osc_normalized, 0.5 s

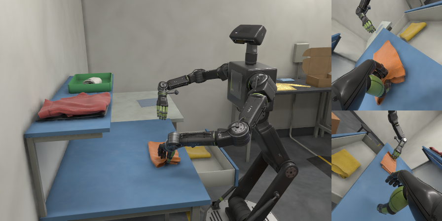R 479 -308 914, 15 17 -98, 2 99 17, 67, tips 15 6 124, 21 88 125, 4 88 125, -13 88 122, -27 89 109. L 526 173 838, 16 -15 -97, 2 99 -15, 12, tips 17 -43 118, 21 -67 124, 4 -72 123, -12 -77 122, -28 -78 109. Base. Camera 725 1529 1574, -13 -94 -31, -99 15 -1

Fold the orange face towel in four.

[0.000, 0.000, 0.000, 0.000, 0.000, 0.000, -0.40, 0.000, 0.000, 0.000, 0.000, 0.000, 0.000, 0.000, 0.000, 0.000, 0.000, 0.000, 0.000, 0.000, 0.000, 0.000, -0.001, -0.030, 0.001, -0.052, 0.002, -0.014, 0.67, -0.021, 0.177, 0.083, 0.004, -0.069, 0.030, -0.001, -0.015, 0.019, -0.003, 0.021, 0.000, -0.001, 0.027, 0.000, 0.000, 0.000, 0.000]
